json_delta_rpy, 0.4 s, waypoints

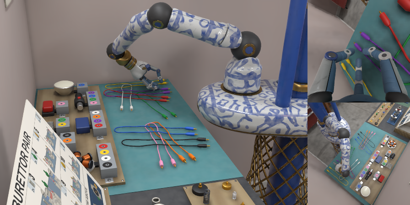R 397 -222 853, -73 -18 -66, 64 16 -75, 24, tips 0 -20 147, 17 9 147, -17 10 147. Base. Camera 351 1390 1476, 4 -91 -41, -100 -4 1

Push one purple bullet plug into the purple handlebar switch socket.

{"arm": {"position": {"x": -16.5, "y": -3.7, "z": -24.8}, "rotation": {"roll": 0.0, "pitch": -0.2, "yaw": 1.4}, "index": {"index_x": 0.3, "index_y": 0.2, "index_z": 0.1}, "middle": {"middle_x": -0.1, "middle_y": -0.2, "middle_z": 0.4}}, "base": {"forward": 0.5, "left": 0.1, "turn_left": 0.0}}
